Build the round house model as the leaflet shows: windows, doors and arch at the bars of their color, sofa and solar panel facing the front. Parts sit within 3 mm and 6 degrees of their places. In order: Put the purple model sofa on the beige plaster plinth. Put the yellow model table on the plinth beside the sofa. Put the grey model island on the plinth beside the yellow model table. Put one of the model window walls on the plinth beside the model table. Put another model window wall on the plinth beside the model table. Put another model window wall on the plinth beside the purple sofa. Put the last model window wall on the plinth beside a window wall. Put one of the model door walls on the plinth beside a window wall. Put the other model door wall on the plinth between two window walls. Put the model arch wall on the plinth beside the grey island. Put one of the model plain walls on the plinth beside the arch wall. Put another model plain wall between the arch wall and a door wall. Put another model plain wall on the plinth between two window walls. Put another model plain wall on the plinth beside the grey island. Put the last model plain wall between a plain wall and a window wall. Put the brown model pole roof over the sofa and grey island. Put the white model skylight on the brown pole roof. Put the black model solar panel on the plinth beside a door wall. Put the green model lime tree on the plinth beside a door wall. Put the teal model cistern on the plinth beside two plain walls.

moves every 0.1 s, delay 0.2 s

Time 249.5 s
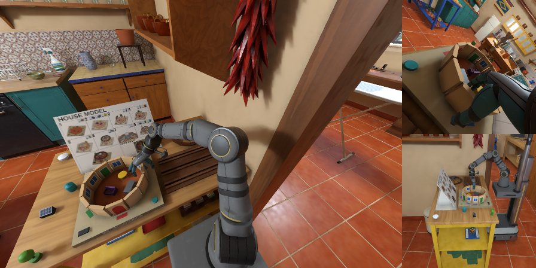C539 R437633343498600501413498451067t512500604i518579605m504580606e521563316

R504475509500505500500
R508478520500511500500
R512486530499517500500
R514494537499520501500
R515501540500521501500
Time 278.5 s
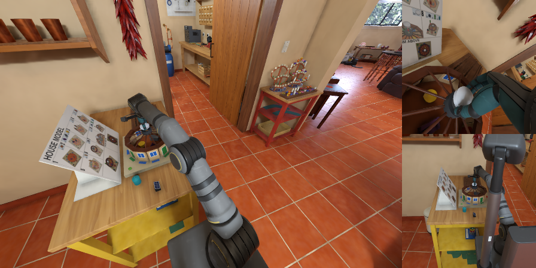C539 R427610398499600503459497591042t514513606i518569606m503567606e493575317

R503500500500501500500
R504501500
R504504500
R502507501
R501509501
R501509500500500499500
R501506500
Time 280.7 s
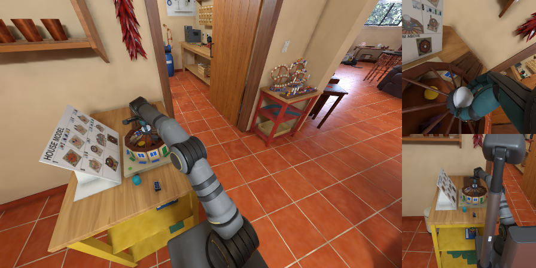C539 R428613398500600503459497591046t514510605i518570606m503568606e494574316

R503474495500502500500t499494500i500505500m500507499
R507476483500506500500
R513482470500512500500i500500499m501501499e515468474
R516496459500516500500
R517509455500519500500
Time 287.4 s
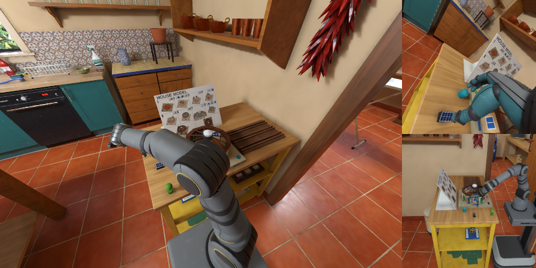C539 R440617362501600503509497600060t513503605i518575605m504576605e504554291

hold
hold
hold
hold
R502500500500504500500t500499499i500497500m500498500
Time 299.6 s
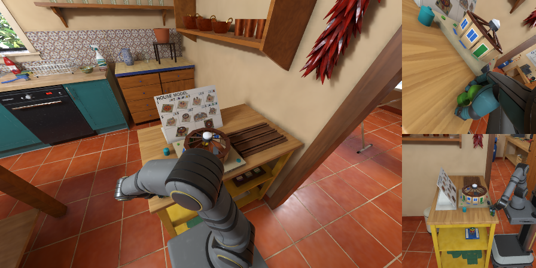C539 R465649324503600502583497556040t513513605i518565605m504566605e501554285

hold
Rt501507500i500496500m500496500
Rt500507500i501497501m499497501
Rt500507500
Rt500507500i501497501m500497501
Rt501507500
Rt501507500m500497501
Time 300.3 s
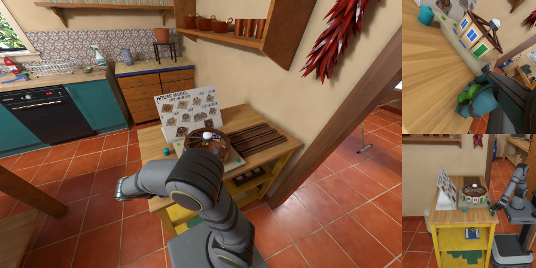C539 R465649324503600502583497556033t513518605i519564606m503564606e501554285

Rt501507499i499497500m500497500
Rt501505500i499496500m500496500
Rt500504500m500496500
Rt500507499i500496500m500496500
Rt500509498i500495499m500496499
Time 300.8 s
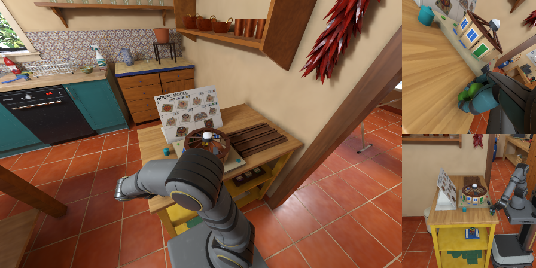C539 R465649324503600502583497556022t514526605i518561607m503559607e501554285

Rm501495499
Rt499508498
Ri499496500
Rt499508498
hold
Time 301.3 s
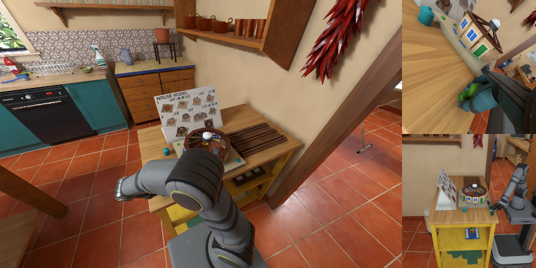C539 R465649324503600502583497556020t514527605i519560607m503558607e501554285

R500500501
R500501501
hold
hold
hold
R500491503
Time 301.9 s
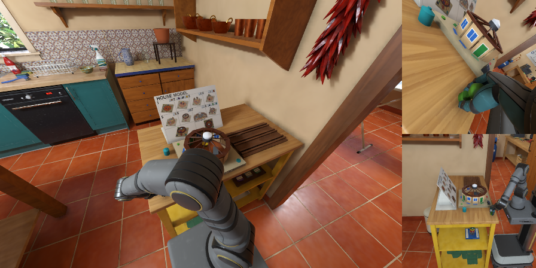C539 R465649324503600502583497556020t513527605i518560607m503558607e501554285

R501483509500499500500
R502477526500496500500
R503477543500494500500
R503478557500492500500
R503480563500492501500
R503482565500491501500
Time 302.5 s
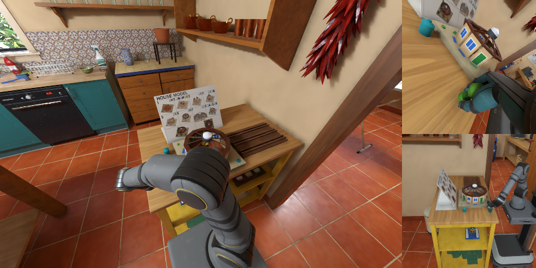C539 R465643332503600502580497559020t513527605i518560607m503558607e504553286

R504484565500491500500
R503484565501491500500
R504484565501491500500
R503484565501491500500
R504486566500491500500
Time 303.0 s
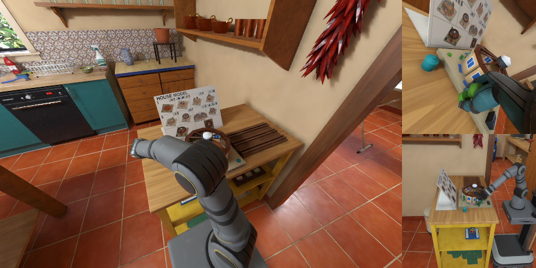C539 R467634360502600501572497570020t513527605i518560607m503558607e502555293

R503492566501491501500
R503500564501492501500
R502516551501493501500
R501530535500495500500
R501531518
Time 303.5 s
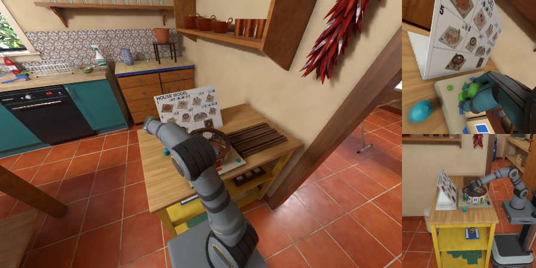C539 R468629389502600502562497579020t513527605i518560607m503558607e498563305

R500522507
R500510502
hold
hold
hold
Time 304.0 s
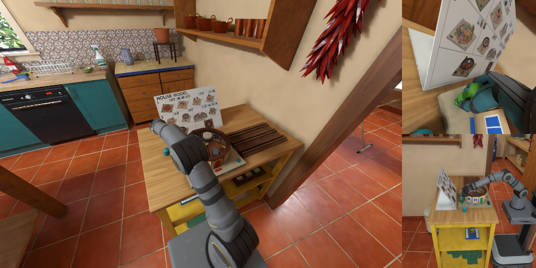C539 R469640399502600502558497581020t513527605i518560607m503558607e495569312

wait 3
R501501499501500502500
R501502497502500504500
R501502497502500504500
R500502498501499503500
R500504500
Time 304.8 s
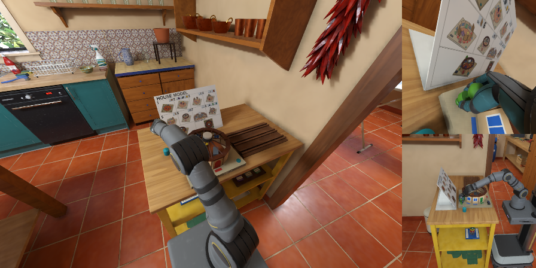C539 R469640398500600503558497581020t513527605i518560607m503558607e496568311

R500508500500500501500
R501509500
R500508500
hold
hold
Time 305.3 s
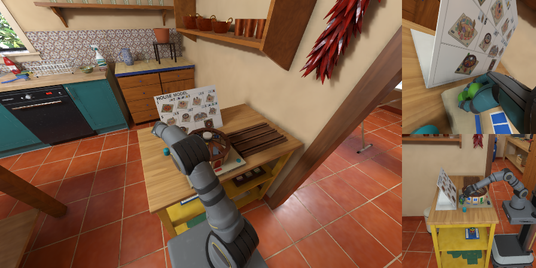C539 R468643398497600504558498581020t513527605i518560607m503558607e496568311

Rt499503499m500496499
hold
Rt498502499
Rt498504499
Rt498505499
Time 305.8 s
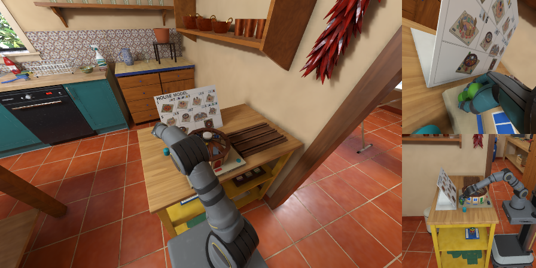C539 R468644398497600504558498581021t513526605i518560607m503558607e496568311

Rt499508498m501497499
hold
hold
Rt500502500i500499500m500498500
Rt500499500i500499500m499500500
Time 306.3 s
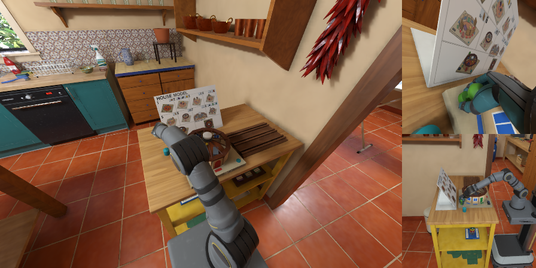C539 R468644398497600504558498581022t511525605i518560607m503558607e496568311

Rt500499500i500501500m500501500
Rt500498500i500502500m500502500
Rt500498500i500503500m500503500
Rt500497500i500503499m500504500
Rt500492499i499505498m500509499
Rt501488499i499508498m500514498
R501500501t501488499m501515498
Rt501492500i500504500m501507499
Rm500499500
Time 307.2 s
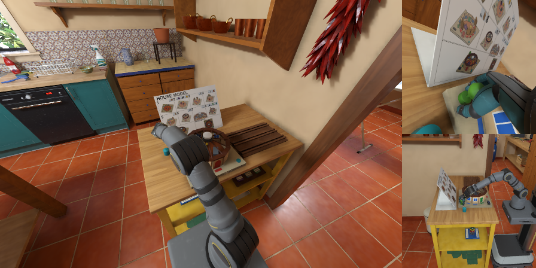C539 R468644398497600504558498581040t512515605i518567605m503568605e496568311

Ri500499500m500495501
hold
hold
R500495500
R501487500
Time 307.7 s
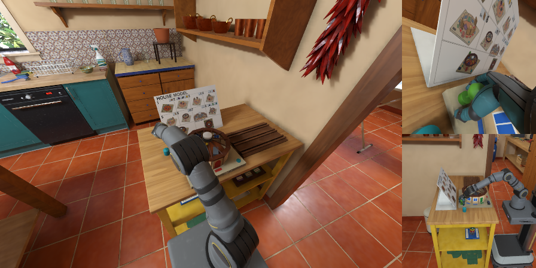C539 R468644398497600504558498581047t512509605i518569605m504569605e496568311

R501479500
R501475500
R500474500
R500474500
R497473498
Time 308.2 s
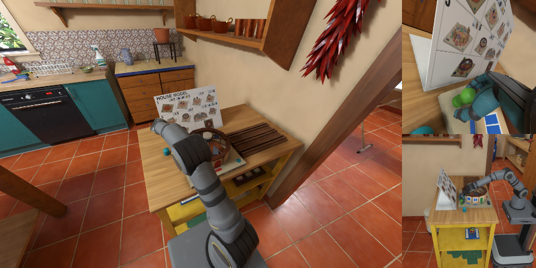C539 R468636398497600504558498581047t512509605i518569605m504569606e497566310

R492472493500500499500
R481478483499500498500
R468490472499500497500
R463507468499500497500
R468522473499500497500
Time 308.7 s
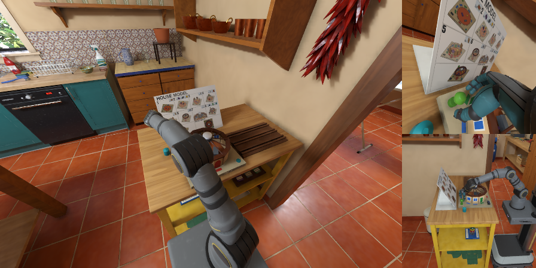C539 R464626394498600504558498581047t512509605i518569605m504569606e498564307

R480527482
R490522491
R497513497
hold
hold
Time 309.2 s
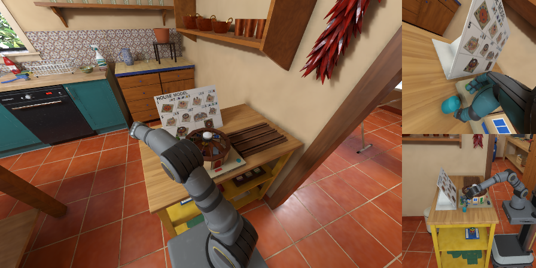C539 R453634385502600503558497581047t512509605i518569605m504569606e492567305

hold
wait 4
R500507501
R500514501
R501522501
R501524501
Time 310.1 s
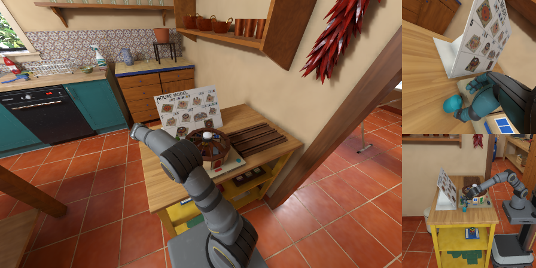C539 R453637385502600503558497581047t512509605i518569605m504569606e491568306

R501521501
R501515501
hold
R501503500
hold
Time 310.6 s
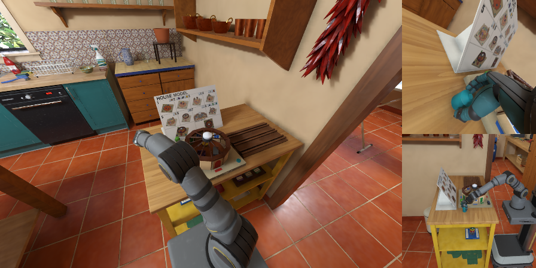C539 R453645385502600503558497581047t512509605i518569605m504569606e489570307

hold
hold
Rt501505500i500495500m500495500
Rt501509500i501497501m499497501
Rt501509500i501497501m499497501
Rt501509500i501497501m500496501
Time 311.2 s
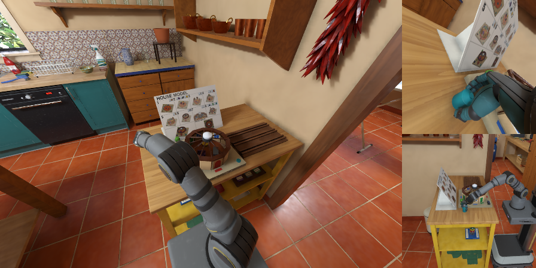C539 R453646385502600503558497581043t513511605i518567605m504567606e489570307

Rt501508500i500495500m500496500
Ri500495500m500495500
Rt501506499i499494499m500495499
Rt501507499i499494499m500494499
Rt500508499
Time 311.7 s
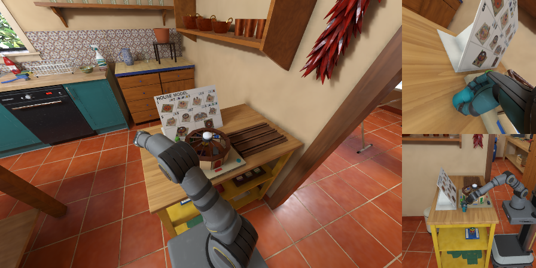C539 R453646385502600503558497581029t514521605i519563606m503562607e489570307

Rt500509499
Rt499510499m501496499
Rt499509499
Rt498509499
R501498500
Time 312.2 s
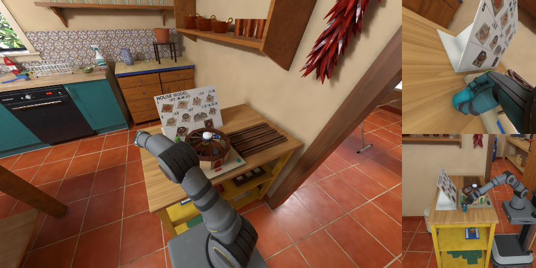C539 R453645385501600503558497581028t514521606i518562606m503560606e489570307

R502490500
R505479498500498500500
R514465494500494500500
R524456488500490500500
R534451484499487500500
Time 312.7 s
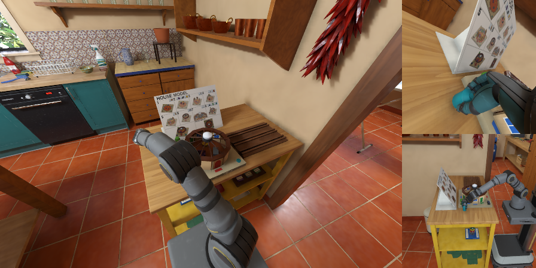C539 R454641384501600503557497582028t513520606i518562606m503561607e490569306

R539450481499486500500
R544453481500487500500
R548458481500489500500
R553466481500492499500
R557473482499494499500
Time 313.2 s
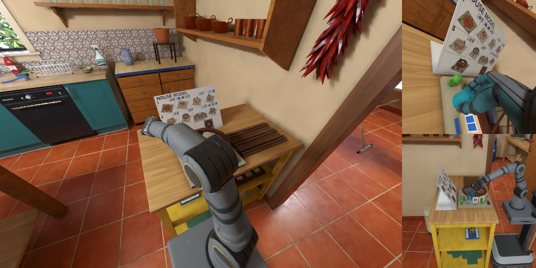C539 R472618376500600503538497592028t513520606i518562606m503561607e512552290

R561480484499496500500
R563485486499497500500
R565491488500498500500
R566495490500498499500
R566498492499498499500
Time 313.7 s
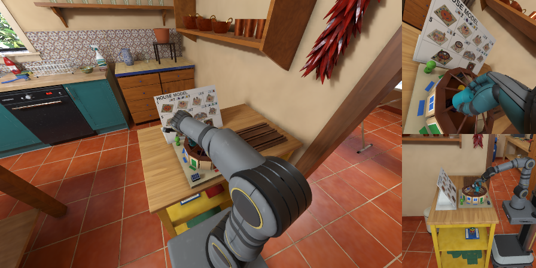C539 R499609368500600503531497595028t513520606i518562606m503561607e530549273

R566501493499497499500
R566505495
R566509496500498500500
R564515500
R561522503500499500500
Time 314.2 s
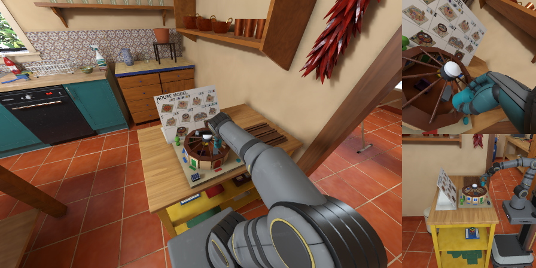C539 R526609365501600503528497596028t513520606i518562606m503561607e538551263

R554533506
R545543508
R532548507
R520548505
R509537503
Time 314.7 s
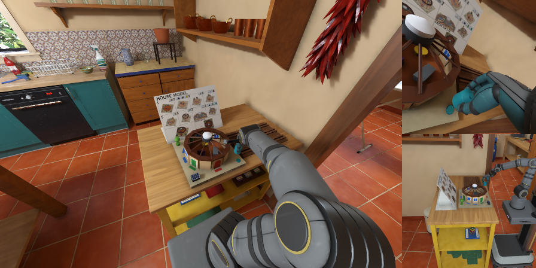C539 R551623366500600503527497596028t513520606i518562606m503561607e541551264

R503524502
R501511501
R500504501
hold
hold
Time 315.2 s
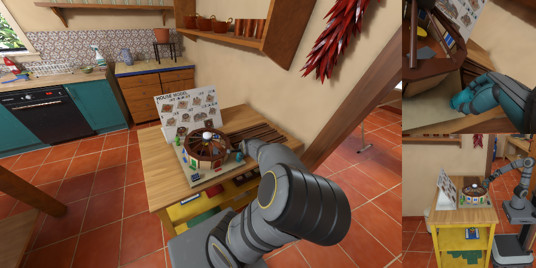C539 R555636367500600503527497596028t513520606i518562606m503561607e537550274

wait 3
R499501500498500500500
R498503499497500499500
R498506499497500499500
R499508500
R500509500
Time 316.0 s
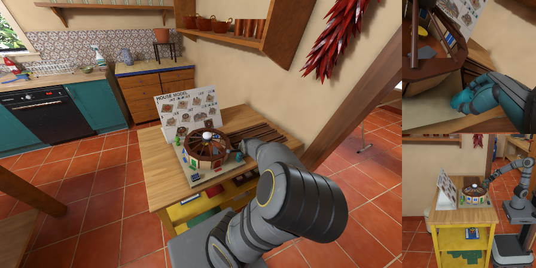C539 R554636367501600501527499596028t513520606i518562606m503561607e537549274

R500507501
R501504500
R500502501
hold
R500500501
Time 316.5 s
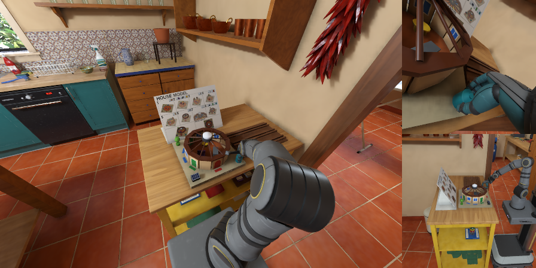C539 R554640366501600500527500596028t513520606i518562606m503561607e535549277

hold
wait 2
Rt499501500i500498500m500498500
Rt500501500i500499500m500499500
Rt500499500i500501500m500501500
Rt500499500i500502500m500502500
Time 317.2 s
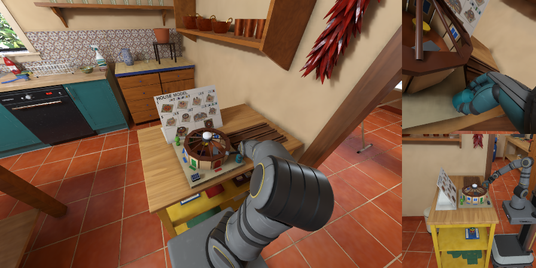C539 R554640366501600500527500596029t512520606i518562606m503561607e535549277

Rt500498500i500503500m500503500
Rt500497500i500503500m500503500
Rt500491498i500507499m500507499
Rt500488498i500511499m500511498
Rt501487498i500513499m500513498
